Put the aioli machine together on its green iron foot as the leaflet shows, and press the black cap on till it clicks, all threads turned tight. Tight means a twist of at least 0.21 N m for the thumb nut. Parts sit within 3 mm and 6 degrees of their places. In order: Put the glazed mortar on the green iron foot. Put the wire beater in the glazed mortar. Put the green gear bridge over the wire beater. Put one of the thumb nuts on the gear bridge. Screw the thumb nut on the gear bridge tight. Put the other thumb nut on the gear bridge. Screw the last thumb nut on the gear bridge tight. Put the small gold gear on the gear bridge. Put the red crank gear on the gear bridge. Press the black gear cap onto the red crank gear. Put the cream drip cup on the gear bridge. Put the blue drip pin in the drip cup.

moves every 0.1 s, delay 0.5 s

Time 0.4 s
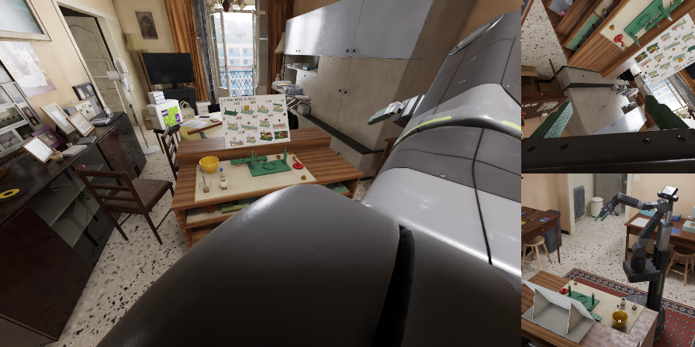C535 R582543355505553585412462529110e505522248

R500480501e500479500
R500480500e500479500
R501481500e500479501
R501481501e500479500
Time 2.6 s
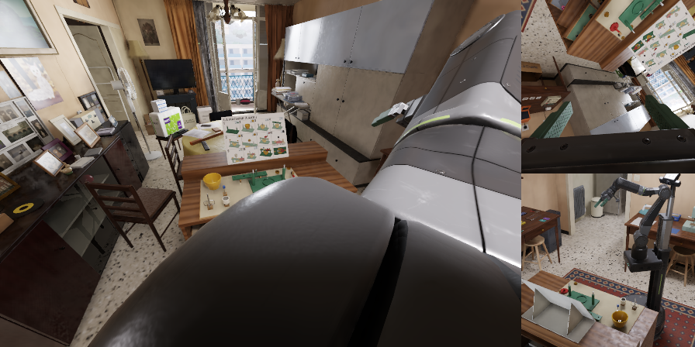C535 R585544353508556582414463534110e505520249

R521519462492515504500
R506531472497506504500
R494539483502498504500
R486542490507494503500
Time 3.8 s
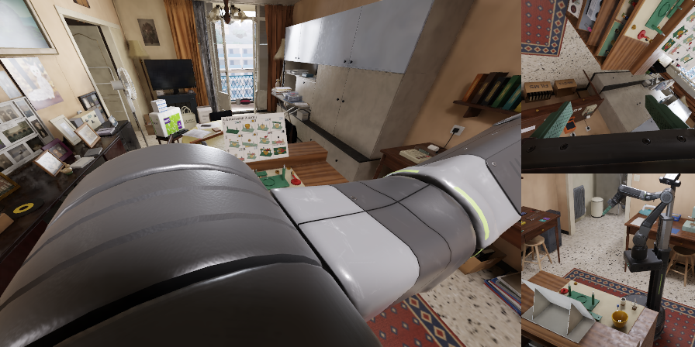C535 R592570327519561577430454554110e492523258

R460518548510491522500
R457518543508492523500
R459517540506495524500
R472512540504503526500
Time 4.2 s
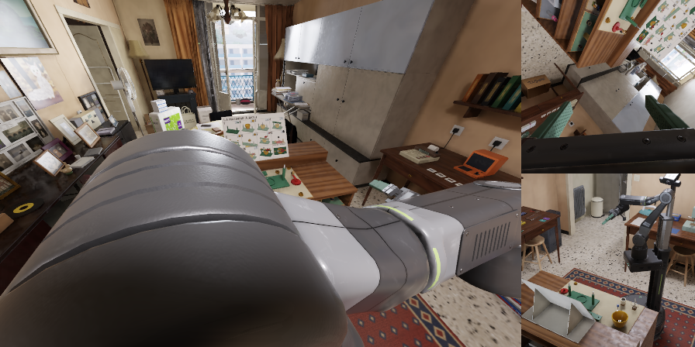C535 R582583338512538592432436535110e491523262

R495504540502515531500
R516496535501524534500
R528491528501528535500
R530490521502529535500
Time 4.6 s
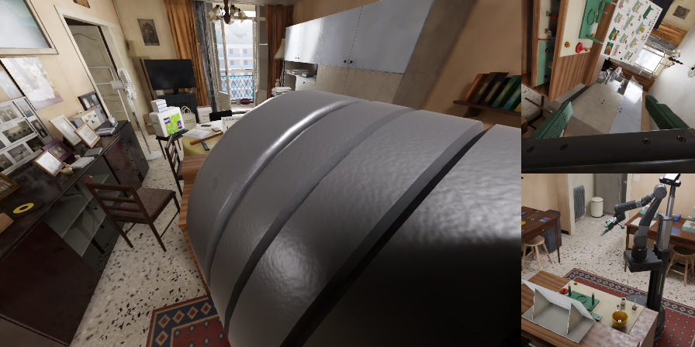C535 R565590358492524597453413517110e508518259

R526493515503529535500
R521497510504528535500
R515500507504527534500
R509504504504525533500
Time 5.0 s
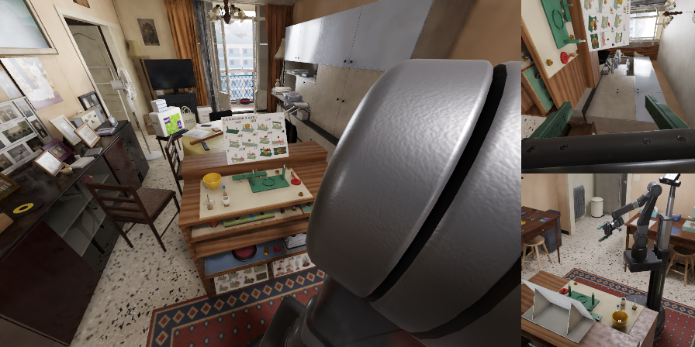C535 R565591373507519598501402519110e519515262

R503507501504524532500
R498510498503523530500
R494511497502521528500
R490512496502519526500
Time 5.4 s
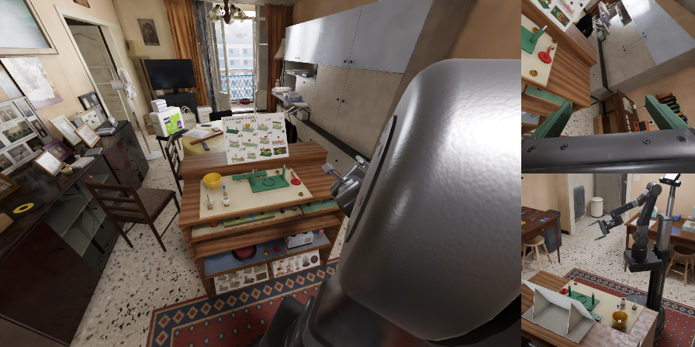C535 R576588379536526590555417502110e522515261

R488512494501518524500
R486511494500516521500
R485510494499515519500
R485509494499513517500
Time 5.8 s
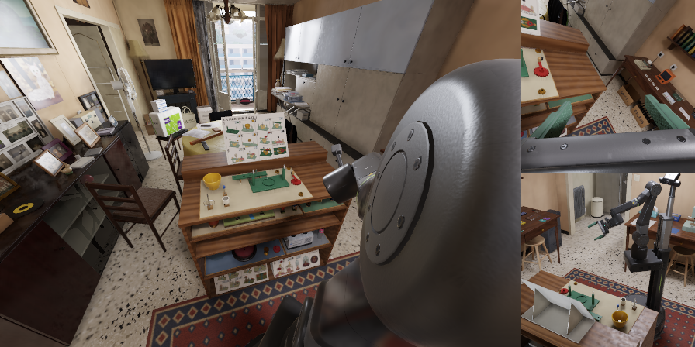C535 R577590379549540578581446477110e524515260

R486508494499511514500
R488507494499509511500
R490505495499507509500
R492504496499505507500
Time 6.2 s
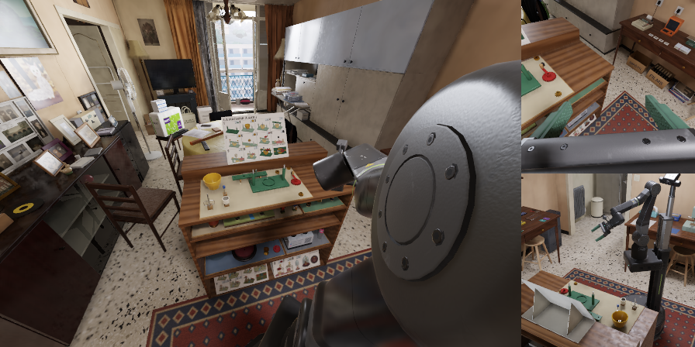C535 R572595376551558563585480451110e525515259

R495503498499503505500
R497502499
hold
hold
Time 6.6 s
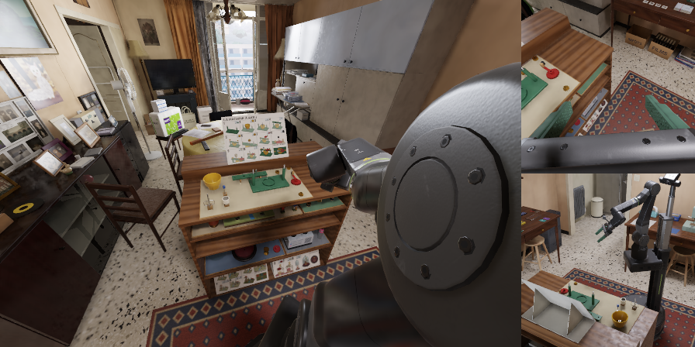C535 R566598374548569555578496438110e527515260

hold
hold
hold
R501502500
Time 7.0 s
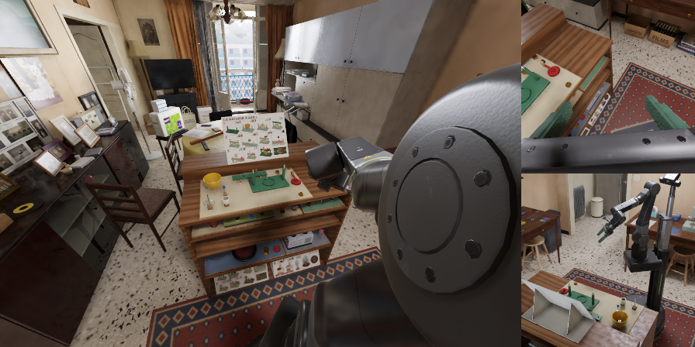C535 R564599373545572552576500435110e527515259

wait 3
B501500502
B504500510
B507501521
B511501532
B516502542
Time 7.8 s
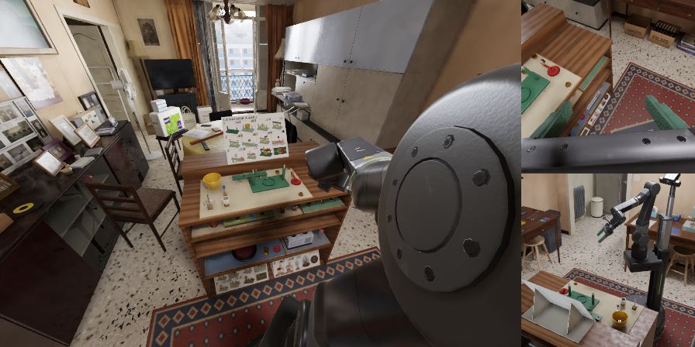C535 R564599373545572552576500435110e527515259

R501502501 B519502551
B522503559
B524503567
B526503573
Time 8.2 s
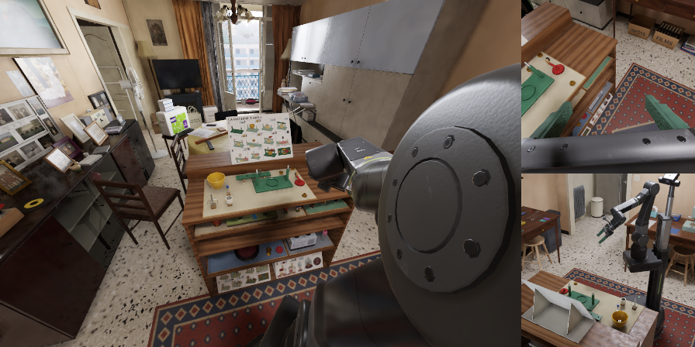C535 R564599373545572553576500435110e526515259

B528504577
B529504579
B529504580
B528504580
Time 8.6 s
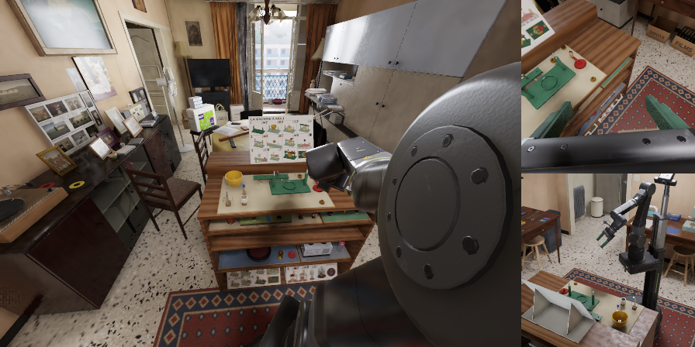C535 R564599373545572552576500435110e526515259

B528504578
B527504574
B525503568
B522503562
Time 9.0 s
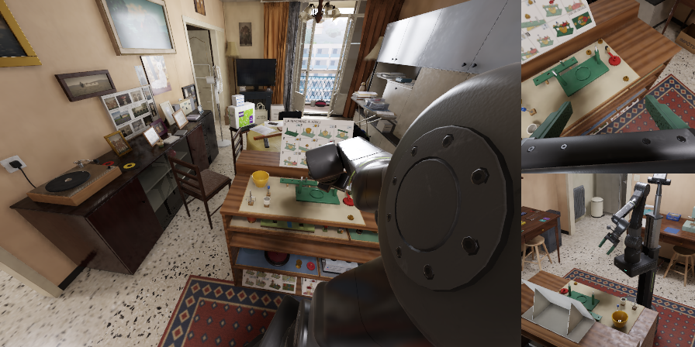C535 R564599373545572552576500435110e526515258

B520502554
B517502545
B513501536
B509501525
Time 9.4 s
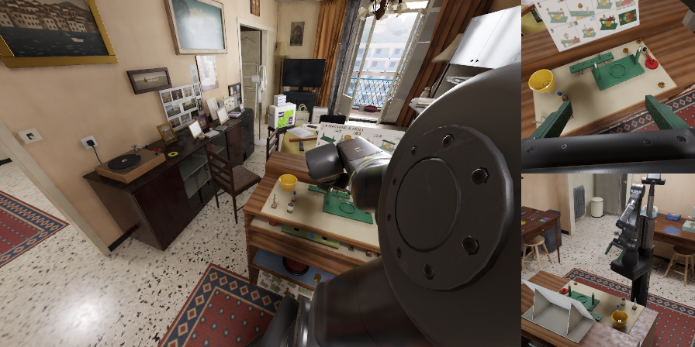C535 R564599373545572552576500435110e526515258

B505501514
hold
hold
hold
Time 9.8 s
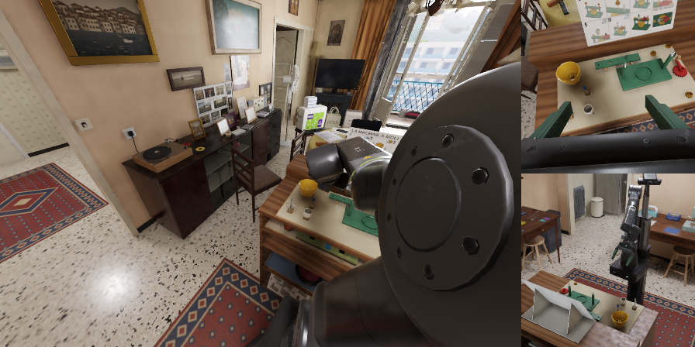C535 R564599373545572552576500435110e526515259

hold
hold
R501508508
R502516516
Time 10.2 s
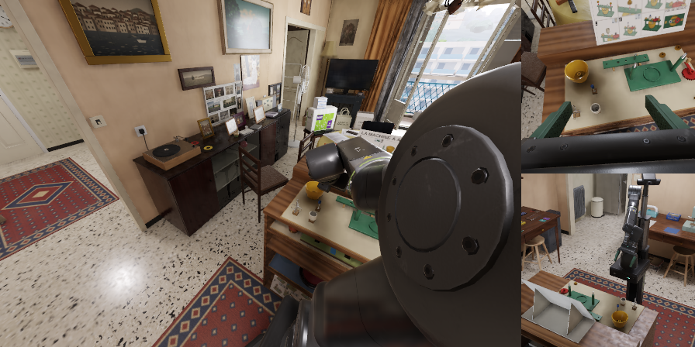C535 R564599373545572552576500435110e527515259

R503524527
R504530534501499500500
R504535539501499499500
R504537540
R504536542
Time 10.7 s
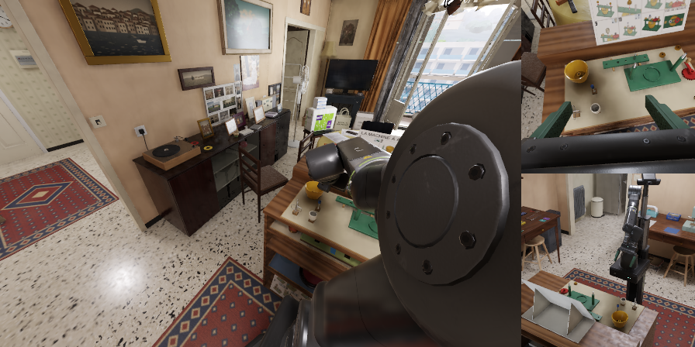C535 R564600374545572553576500435110e528515262

R504536542501499500500
R505536541
R505536541501499499500
R504535542501499499500
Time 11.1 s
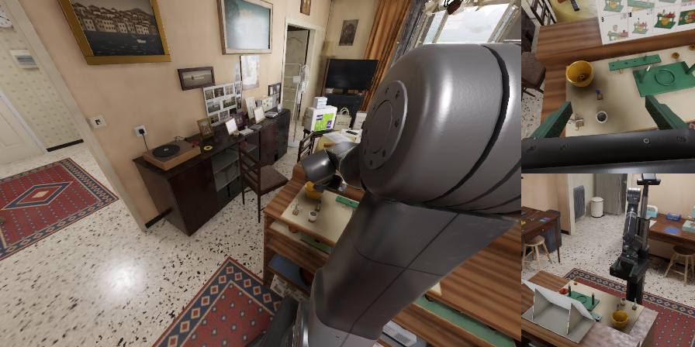C535 R566612387545572553576500435110e533514282

R504534542
R504530539
R504526535502499499500
R503518527
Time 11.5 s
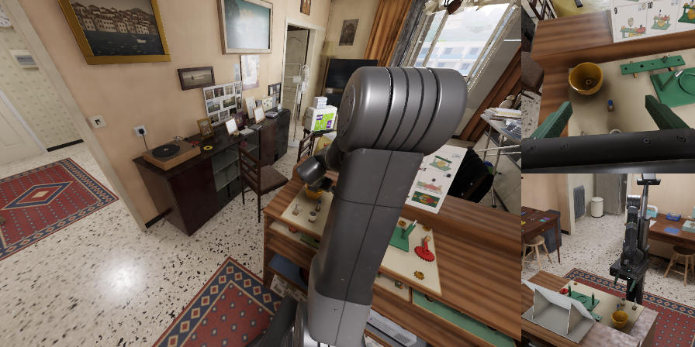C535 R568627405545571554577500436110e539519308

R502511518
R501504509
hold
hold
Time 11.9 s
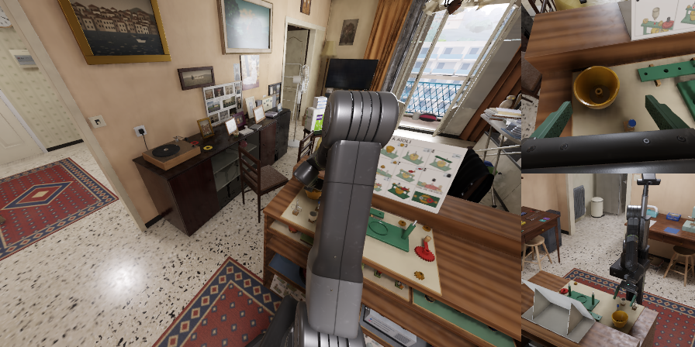C535 R570642423545571554577500436110e542530330

R501500498
hold
hold
R500500498
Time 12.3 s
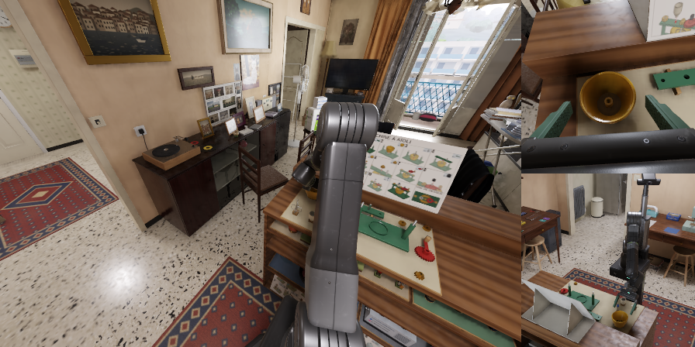C535 R571648432545570556578500437110e543536338

R500499497
hold
hold
hold
R502505502
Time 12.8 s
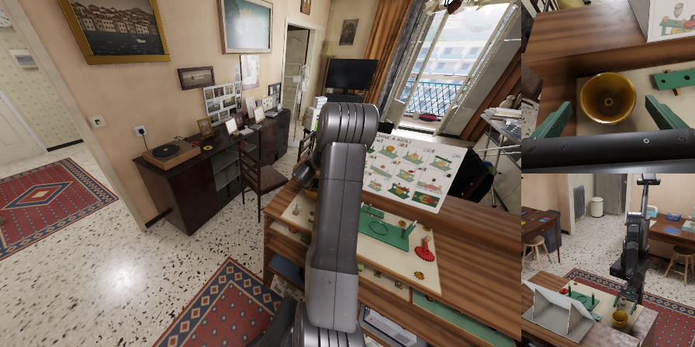C535 R571647433545569556578500437110e543536339

R504510506
R506513508
R507514508
R507513507
R506513507
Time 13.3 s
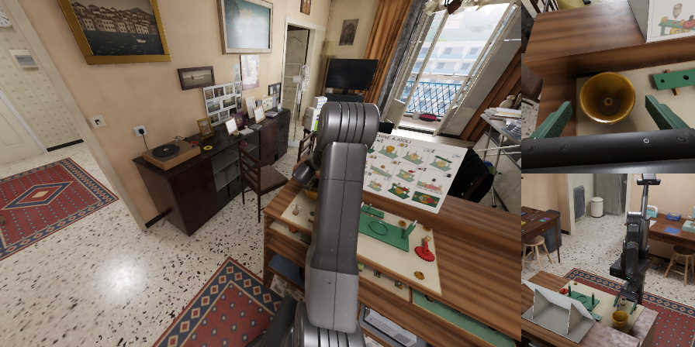C535 R571647432545569556578500437110e543535338

R506512506
R505510505
R503505502
hold
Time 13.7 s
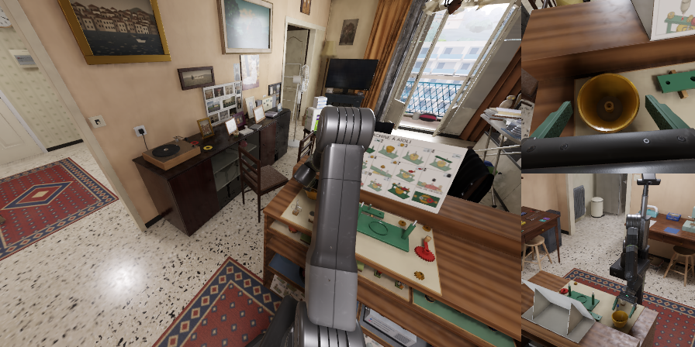C535 R573652436545570556578500437110e544539343

hold
R500500498500500500474
hold
hold
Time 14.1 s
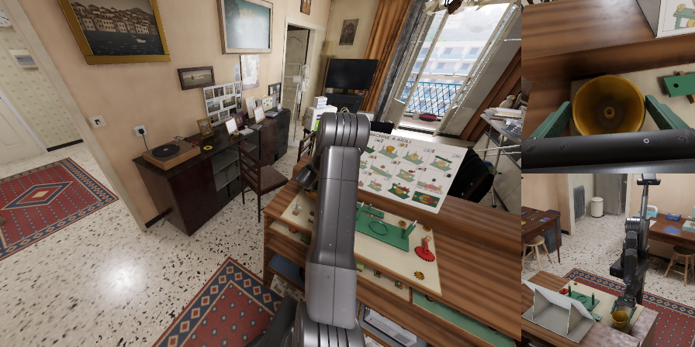C535 R576657439545569556578500437110e546543347

hold
hold
hold
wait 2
R502492497500501500500
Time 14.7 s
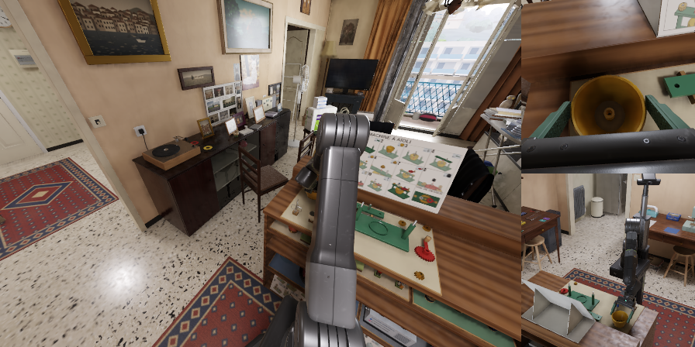C535 R576657439545570556578500437110e546543347

R505482495500502500500
R512472487501504500500
R520468479501506500500
R527468472500508500500
R531469469500508500500
R532471467500508500500
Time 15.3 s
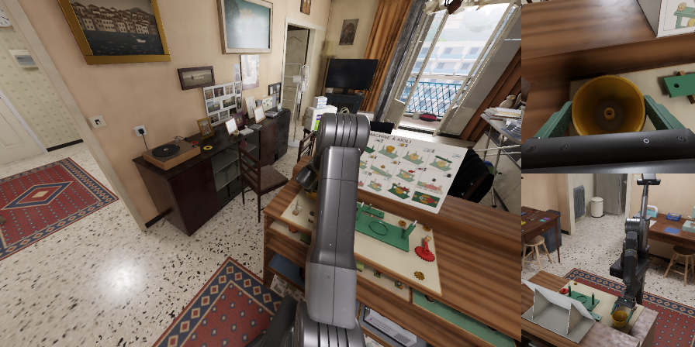C535 R576656438546570555577499437103e546543346

R533472466500508500500
R534474466500508500500
R534476465500509500500
R534477464500509500500
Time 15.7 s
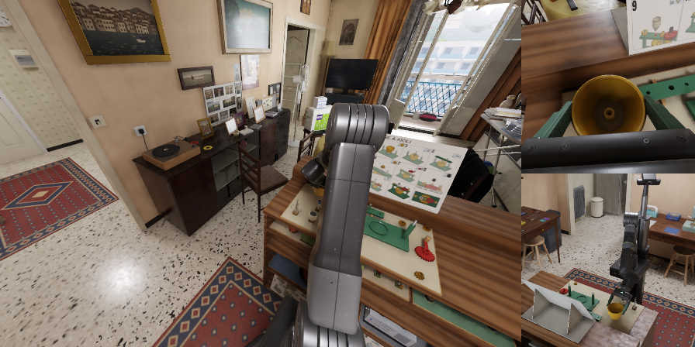C535 R584644431550570551572500430103e548535336

R534477464500508499500
R535478464500508499500
R536480464500508500500
R536482463500509500500
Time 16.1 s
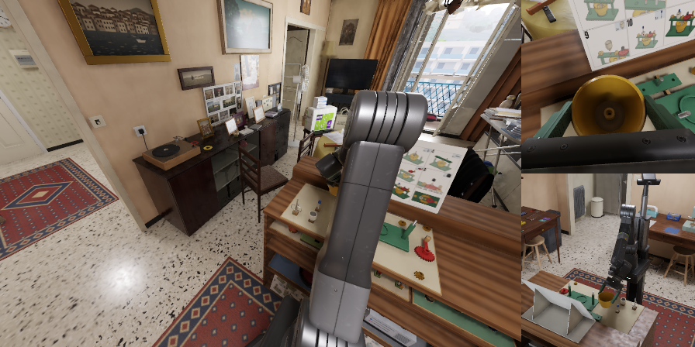C535 R598632417555570545563500422103e551527323

R536484462500509499500
R536490462500508499500
R534498464501508500500
R524519475500506500500
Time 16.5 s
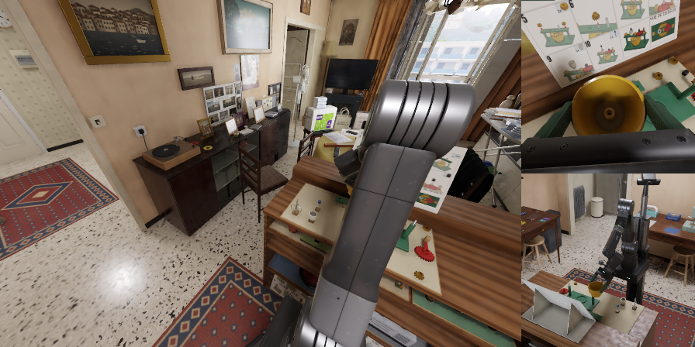C535 R613622402561570538553500415103e552522311

R511539488
R502551497500501499500
R499552499
R498548500
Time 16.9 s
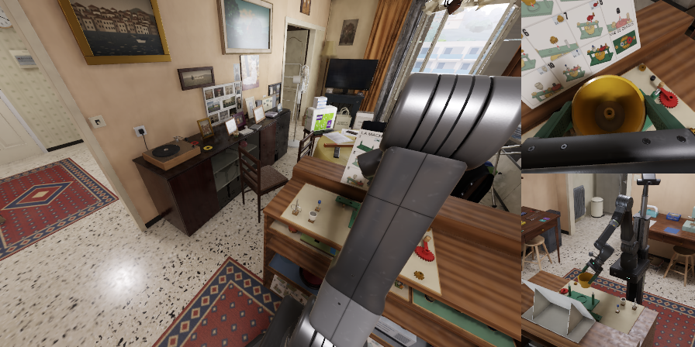C535 R629616386565570530542500409103e553520302

R498542499
R498532499
R498521499
R498510499
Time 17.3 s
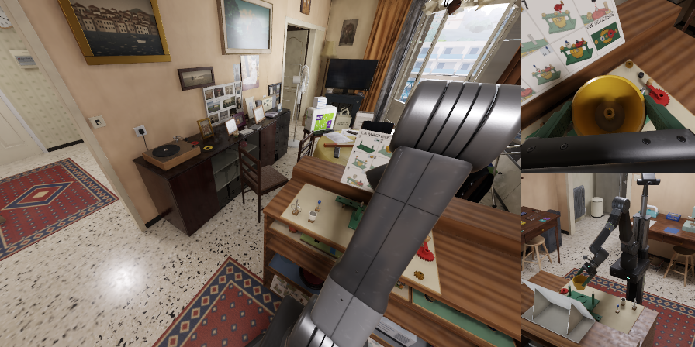C535 R635629379567570527537500407103e560523307

hold
hold
R499500499
R499501499
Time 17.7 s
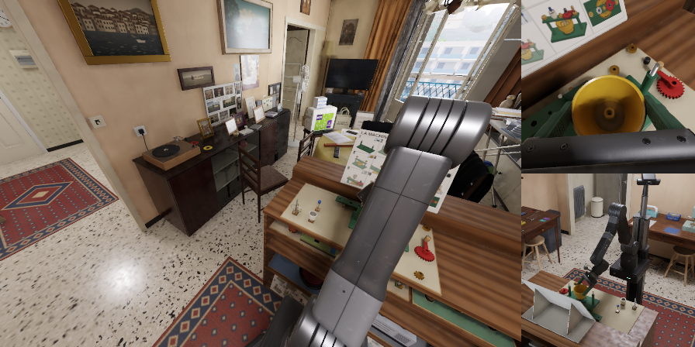C535 R635647379567569527537500407103e567530318

R498503500
R498504500
R498505500
R499505499
R499506499
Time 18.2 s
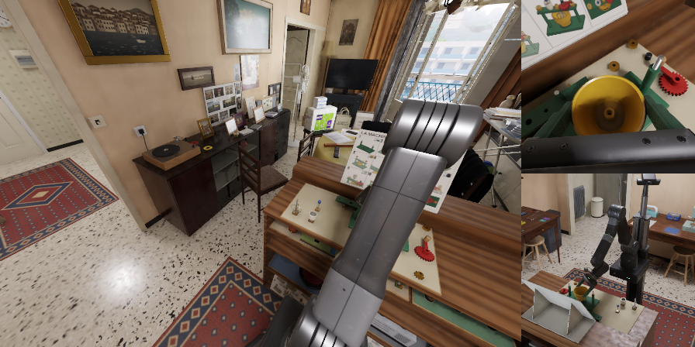C535 R635650379567569526537500407103e568531320

R499505499
R499503499
R499501499
hold
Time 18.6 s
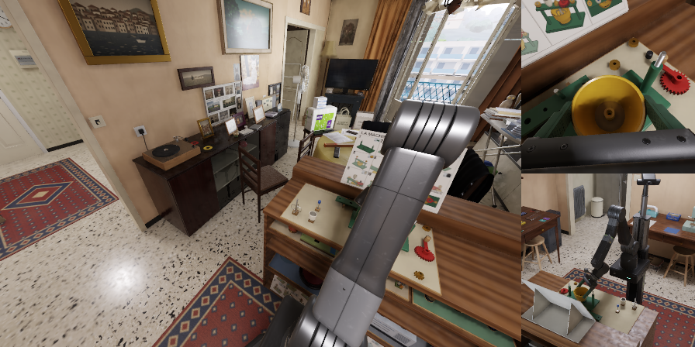C535 R635652379567569526537500407103e568532321

hold
hold
hold
R498501500
